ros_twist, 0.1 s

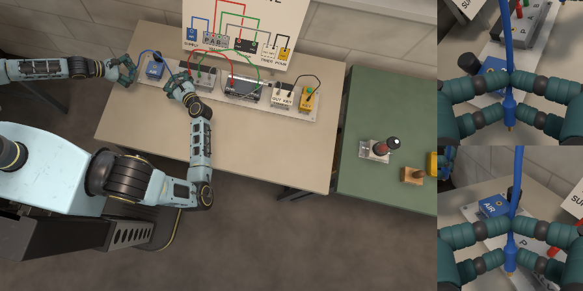R 525 -157 131, 63 70 -33, 77 -62 15, 0, tips 19 -7 109, 19 8 109, -19 12 108, -19 -12 108. L 527 -1 121, 45 -70 -55, -89 -40 -23, 0, tips 19 7 109, 19 -8 109, -19 -12 108, -19 12 108. Base. Camera 22 -465 1136, 27 6 -96, 24 -97 0

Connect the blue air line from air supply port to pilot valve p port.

right_twist: {linear: {x: 0.065, y: 0.008, z: -0.005}, angular: {x: 0.12, y: -0.18, z: -0.71}}
right_gripper: {position: 0.000}
right_thumb: {thumb_x: 0.000, thumb_y: 0.000, thumb_z: 0.000}
right_index: {index_x: 0.000, index_y: 0.000, index_z: 0.000}
right_middle: {middle_x: 0.000, middle_y: 0.000, middle_z: 0.000}
right_ring: {ring_x: 0.000, ring_y: 0.000, ring_z: 0.000}
left_twist: {linear: {x: 0.056, y: -0.034, z: 0.003}, angular: {x: -0.46, y: -0.06, z: 0.10}}
left_gripper: {position: 0.000}
left_thumb: {thumb_x: 0.000, thumb_y: 0.000, thumb_z: 0.000}
left_index: {index_x: 0.000, index_y: 0.000, index_z: 0.000}
left_middle: {middle_x: 0.000, middle_y: 0.000, middle_z: 0.000}
left_ring: {ring_x: 0.000, ring_y: 0.000, ring_z: 0.000}
cmd_vel: {linear: {x: 0.000, y: 0.000}, angular: {z: 0.00}}
